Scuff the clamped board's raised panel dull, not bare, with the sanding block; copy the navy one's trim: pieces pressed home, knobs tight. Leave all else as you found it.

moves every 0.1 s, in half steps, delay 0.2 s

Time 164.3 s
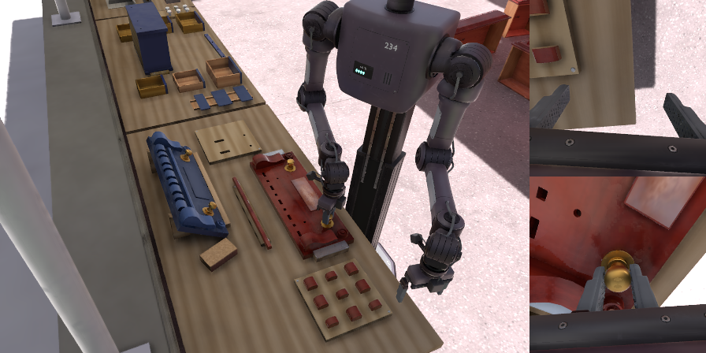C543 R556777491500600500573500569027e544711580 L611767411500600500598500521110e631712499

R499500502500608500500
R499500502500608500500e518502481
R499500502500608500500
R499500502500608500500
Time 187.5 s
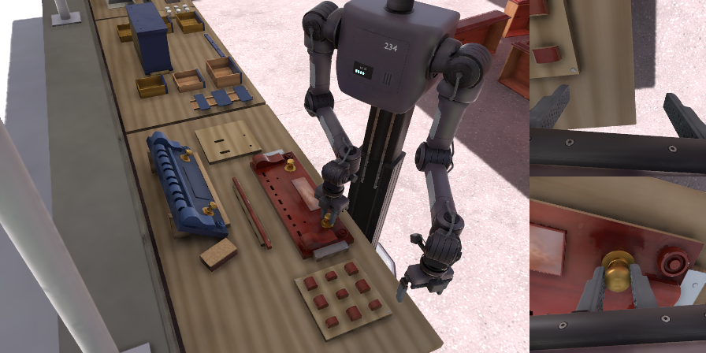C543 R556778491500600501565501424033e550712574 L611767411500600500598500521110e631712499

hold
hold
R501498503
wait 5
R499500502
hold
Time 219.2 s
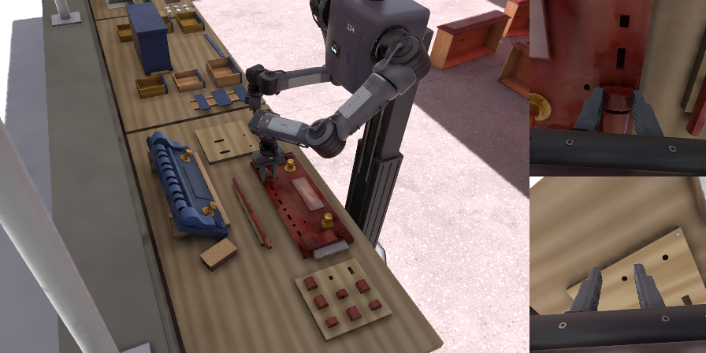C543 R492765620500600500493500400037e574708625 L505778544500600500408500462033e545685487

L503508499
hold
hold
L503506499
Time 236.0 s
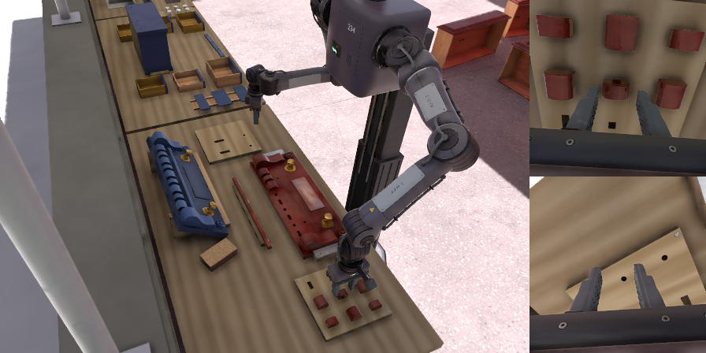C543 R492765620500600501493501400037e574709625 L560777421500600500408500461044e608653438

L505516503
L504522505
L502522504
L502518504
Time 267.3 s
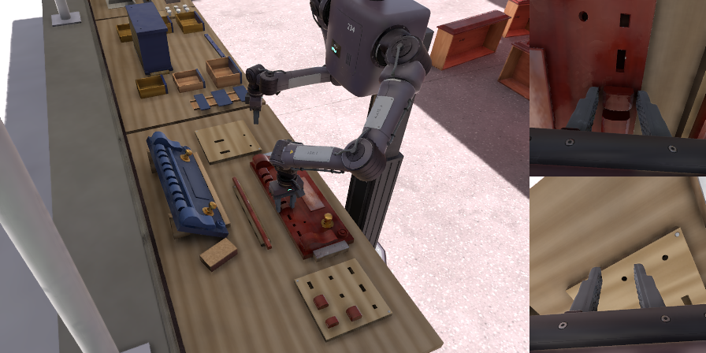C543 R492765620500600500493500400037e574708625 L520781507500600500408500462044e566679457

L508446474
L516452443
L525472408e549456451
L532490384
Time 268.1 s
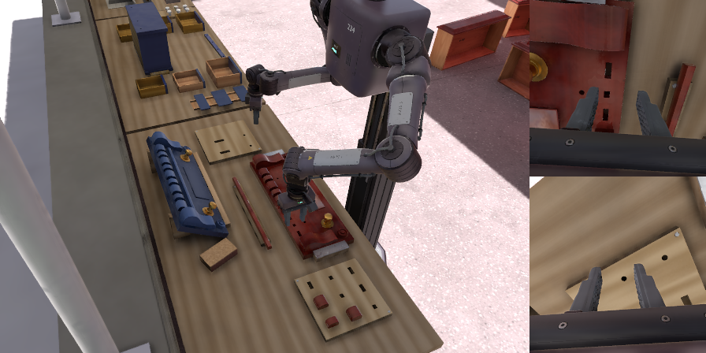C543 R492765620500600500493500400037e574708625 L529769474500600501408500462044e585664442

L529496380
L532496380
L532496380e524474492
L532498380
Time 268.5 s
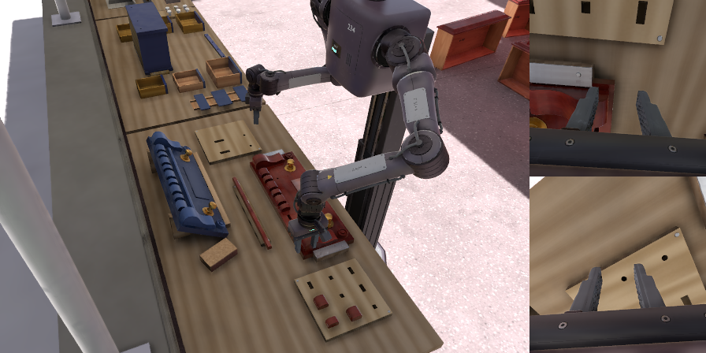C543 R492765620500600500493500400037e574709625 L535768446500600501408500462044e597657438

L529496380
L528506396
L521524425497500501500
L513536458
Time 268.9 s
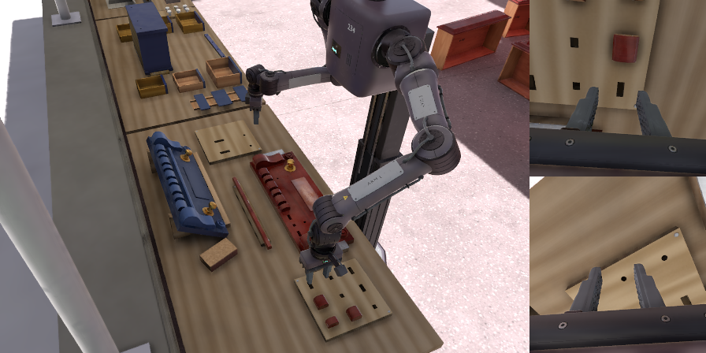C543 R492765620500600501493501400037e574708625 L542769420500600501408500462044e599655438

L506534484
L501524498
hold
L502500504
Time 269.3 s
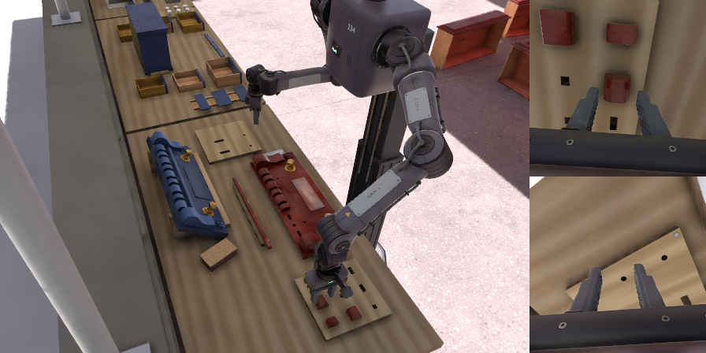C543 R492765620500600501493501400037e574708625 L544776414500600500407500462044e595659439

hold
hold
hold
hold
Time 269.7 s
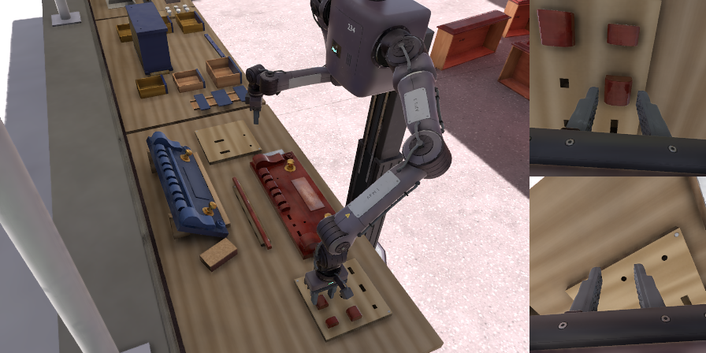C543 R492765620500600501493501400037e574708625 L544777414500600500408500462044e595659439

L498496503
hold
L499498504
hold
hold
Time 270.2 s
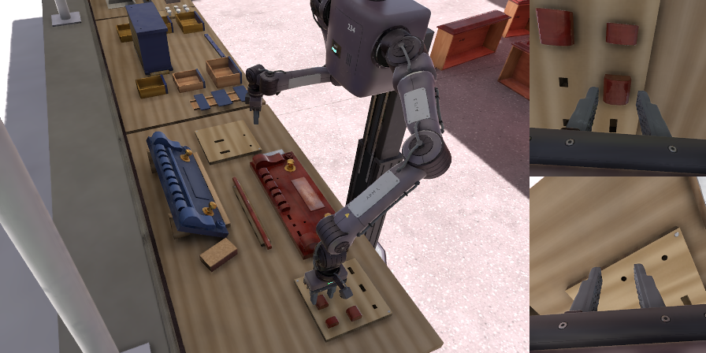C543 R492765620500600501493501400037e574708625 L544777414500600500408500462044e595659439

L503506502
L505516503
L502520504
L502520504
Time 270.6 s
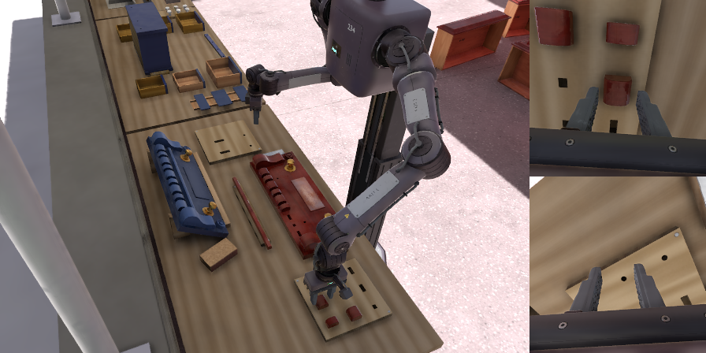C543 R492765620500600501493501400037e574708625 L544779414500600500408500462044e595660439

L501518503
L501512503
hold
hold
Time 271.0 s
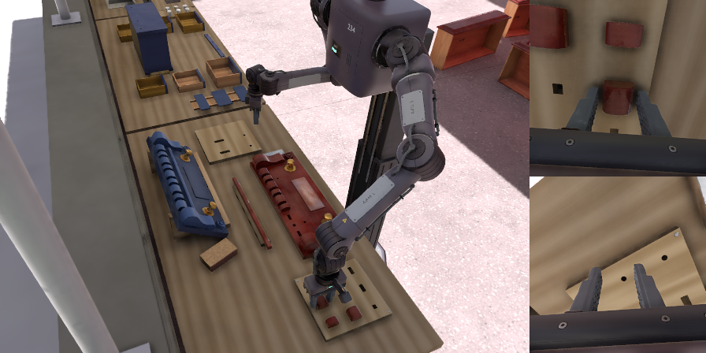C543 R492765620500600501493501400037e574708625 L544783414500600500408500462044e593662440

hold
L502498501500500500460
L502498501500500500460
L501498503500500500460
hold
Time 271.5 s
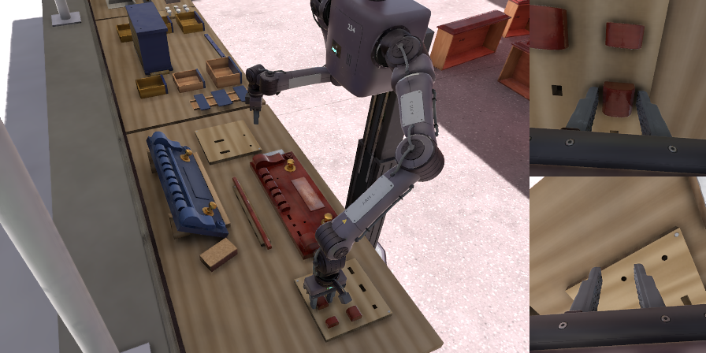C543 R492765620500600501493501400037e574708625 L544783414500600500408500462044e592663440

L502498504500500500465
hold
L501488503
L501472503
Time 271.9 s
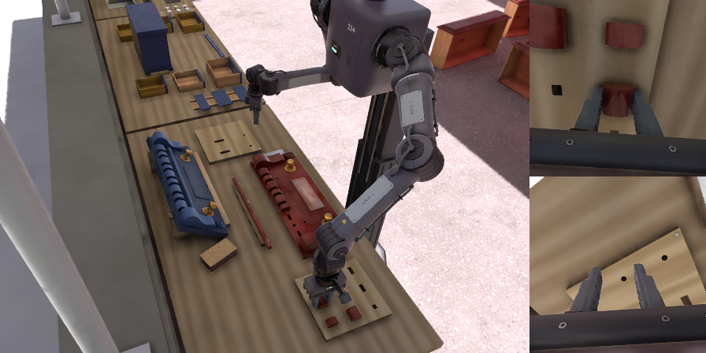C543 R492765620500600501493501400037e574708625 L544783414500600500408500462033e592663440

L500454507
L498436518
L491434542
L485450577
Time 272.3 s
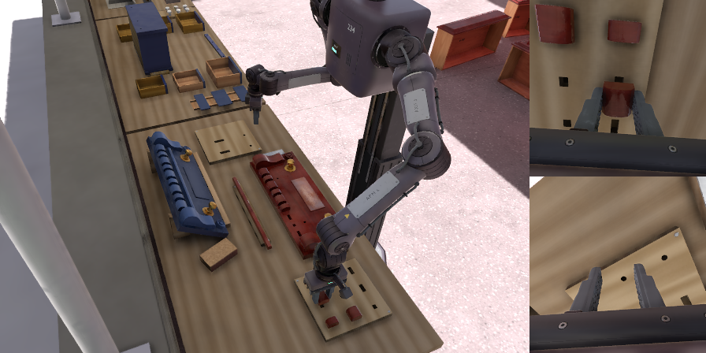C543 R492765620500600501493501400037e574708625 L543774416500600500408500462033e597657438

L477470603e502488497
L473486616
L470494621
L474498622
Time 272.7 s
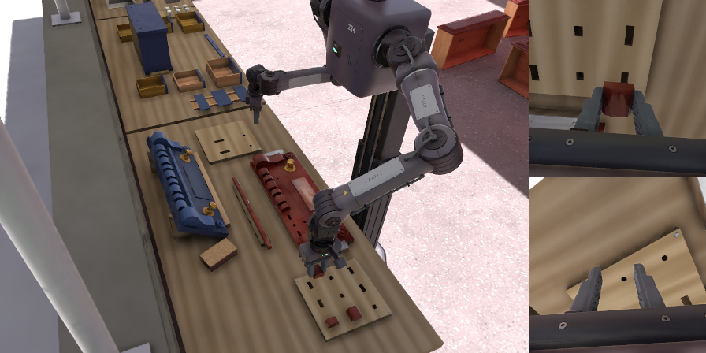C543 R492765620500600501493501400037e574709625 L539766436500600500408500462033e599654437

L474498622
L472496621
L474496622e441530516
L474498622e436532520
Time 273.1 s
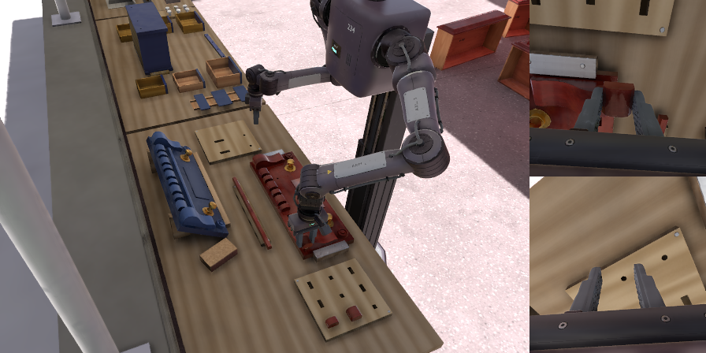C543 R492765620500600501493501400037e574709625 L532766463500600500408500462033e592660439

L473500619e433538528
L474504615e429540534
L478520594
L488542562
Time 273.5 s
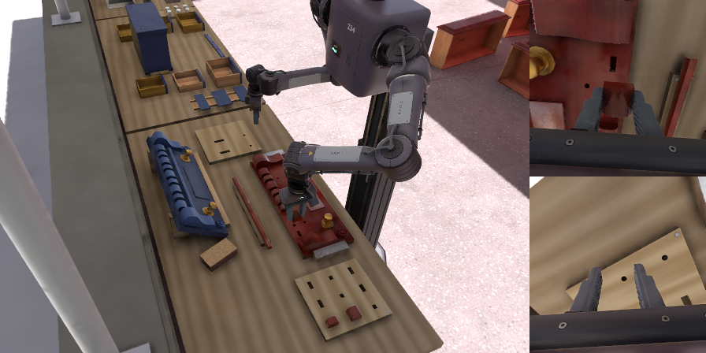C543 R492765620500600500493501400037e574709625 L526767489500600500408500462033e577668445

L496550531
L499542512
L502526501
L501510498
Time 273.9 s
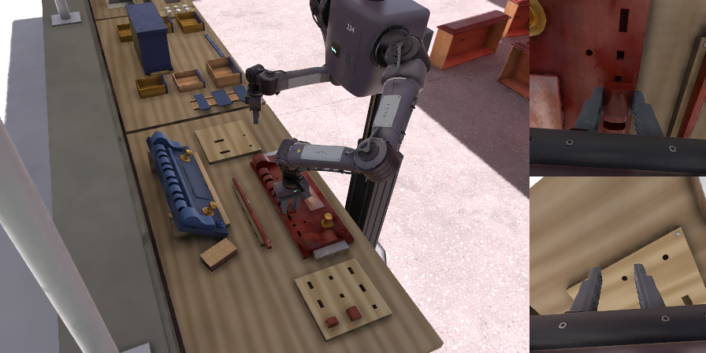C543 R492765620500600500493500400037e574709625 L524776498501600500408500462033e571675451

hold
hold
hold
hold
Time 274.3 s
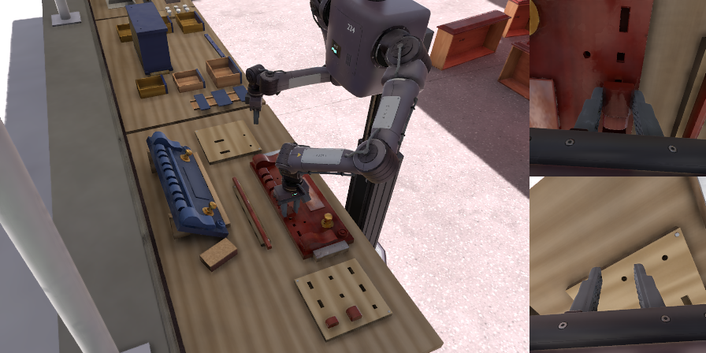C543 R492765620500600500493500400037e574709625 L524778498500600500408500462033e571675451

L503498499
L504498498
hold
hold
hold
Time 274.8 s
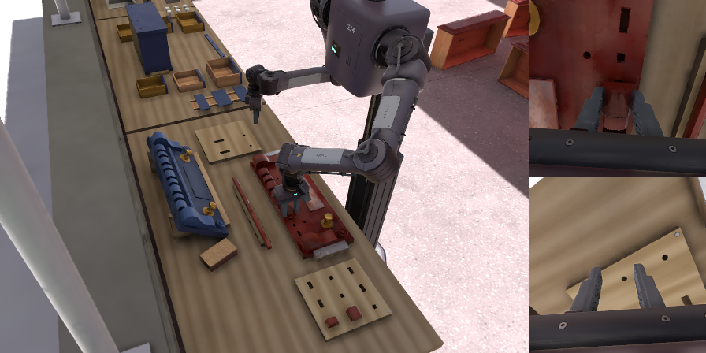C543 R492765620500600500493500400037e574709625 L524778498500600500408500462033e572675451

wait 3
L500512500
L500522500500498500500
L503518499
L503510499
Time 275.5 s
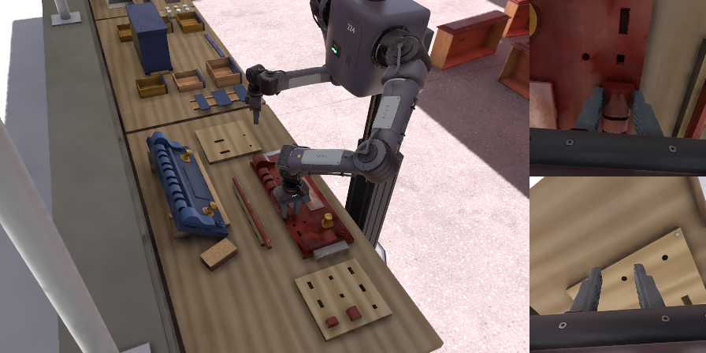C543 R492765620500600500493500400037e574709625 L524780498500600500408500461033e571676452

L502504501
hold
hold
L502506501
L502510501
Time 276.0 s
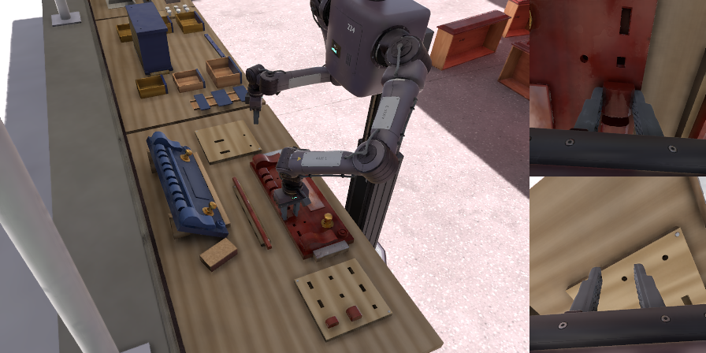C543 R492765620500600500493500400037e574709625 L524781498500600500408500461033e572677452

L503514499
L503516499
L503516499
hold
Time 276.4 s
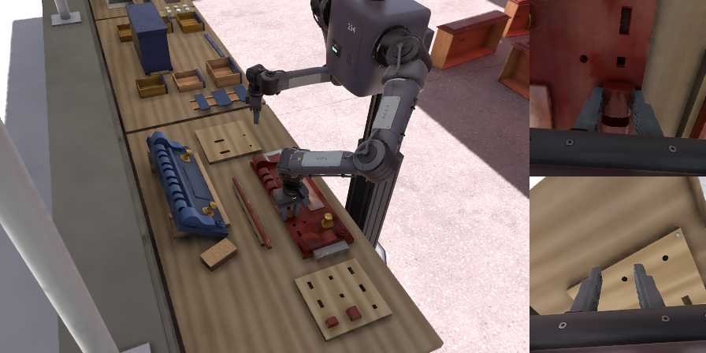C543 R493765620500600500493500400037e574709625 L524782498500600500408500461033e571677452

L503510499
L503504499
L503498499
L503496499
L503494499
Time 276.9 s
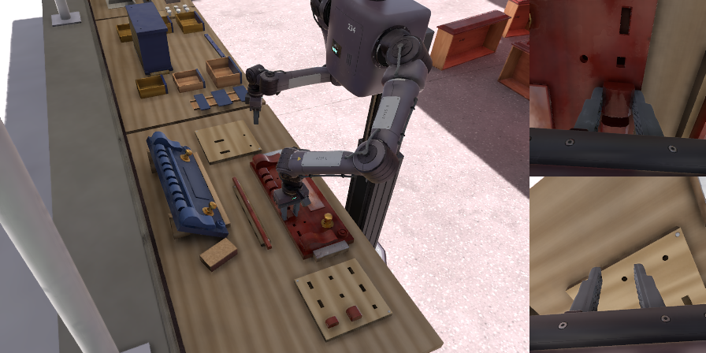C543 R492765620500600500493500400037e574709625 L524782498500600500408500461033e572677452

hold
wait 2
L502494501500500500511
hold
hold
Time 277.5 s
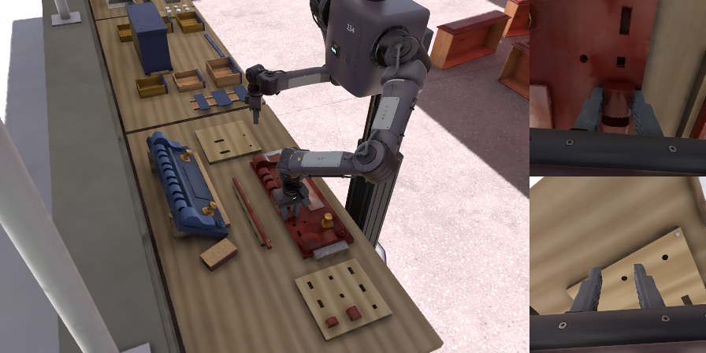C543 R492765620500600500493500400037e574709625 L524782498500600500408500461033e572677452

hold
hold
hold
L503490499
L501474498
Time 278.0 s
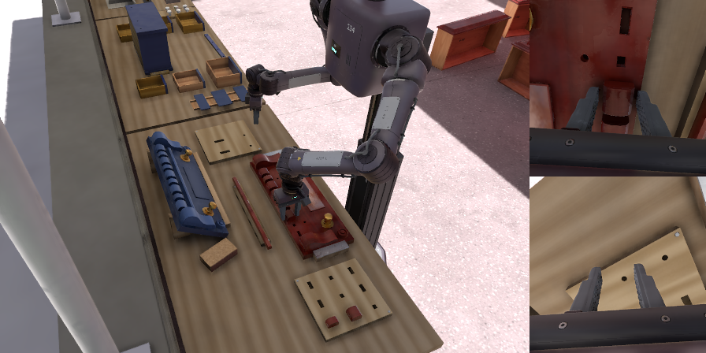C543 R492765620500600500493500400037e574709625 L524781498500600500408500461044e572676452

L503456488
L510446471
L520454441
L528476403e553452461
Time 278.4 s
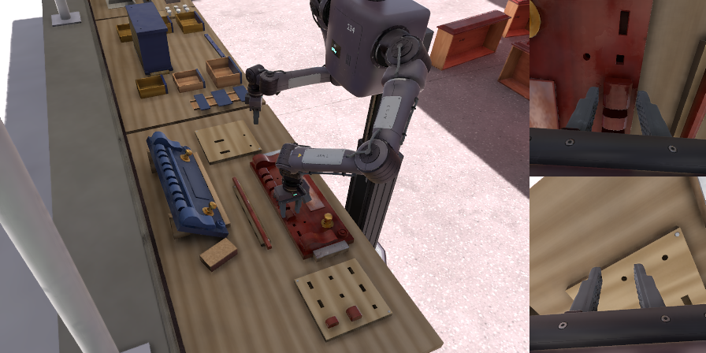C543 R492765620500600500493500400037e574709625 L524774496500600500408500461044e575672448

L534494381
L534502376
L534504376
L534502376
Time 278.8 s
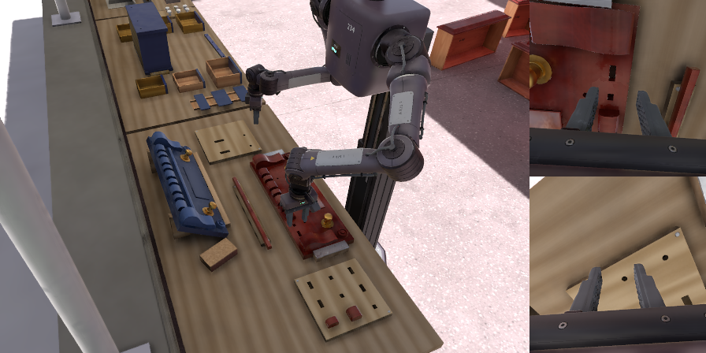C543 R492765620500600500493500400037e574708625 L530770474500600500408500461044e588663441

L534500376
L534500376
L534500376
L533502378
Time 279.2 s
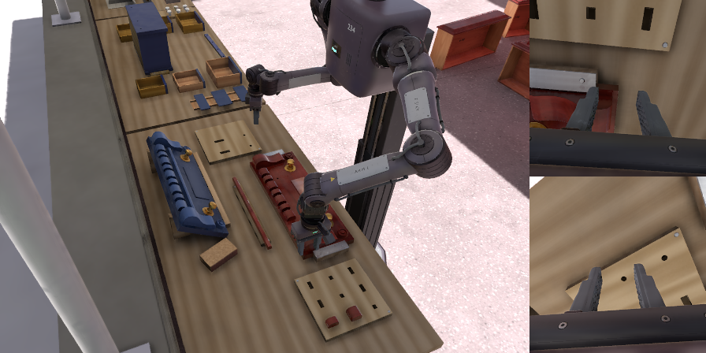C543 R492765620500600500493500400037e574708625 L538770445500600501408500461044e598657438

L533502378
L533500378e488496499
L530502386497502501500e476502501
L526510404
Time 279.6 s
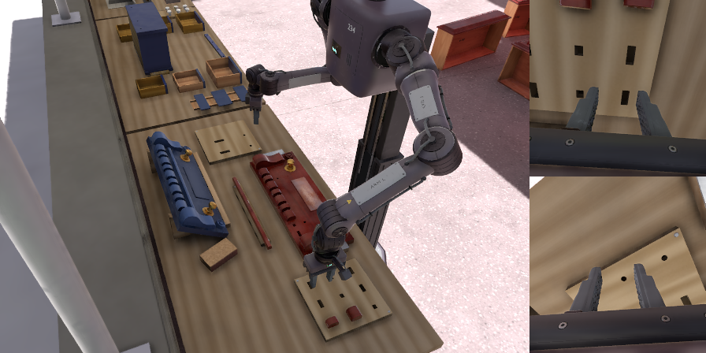C543 R492765620500600501493501400037e574709625 L546771417500600501408501461044e599655438

L519518436
L510526471
L504522493
hold
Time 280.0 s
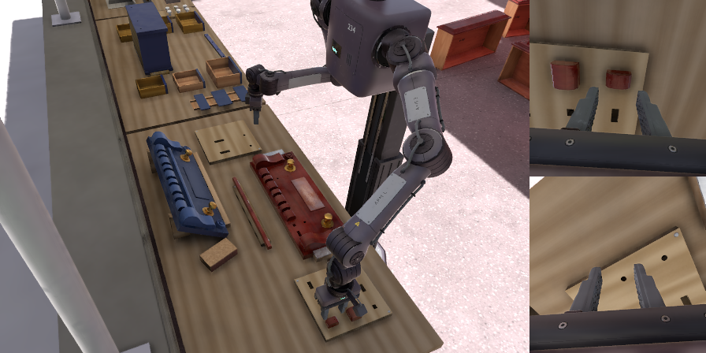C543 R492765620500600501493501400037e574708625 L550774398500600500407500462044e593659439

hold
L502498504
hold
hold
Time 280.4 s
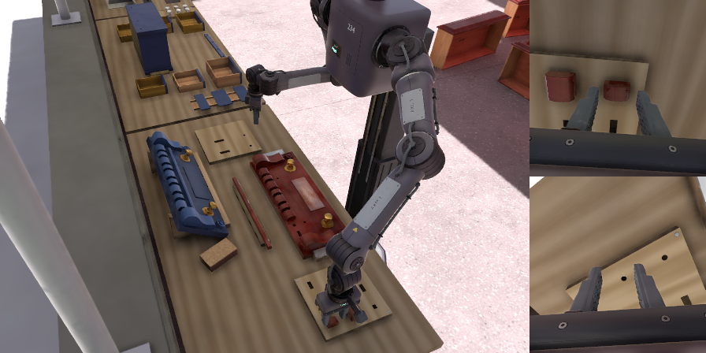C543 R492765620500600500493500400037e574708625 L550777398500600500407500462044e592660439

hold
L501496506
hold
L501498503
L501498503
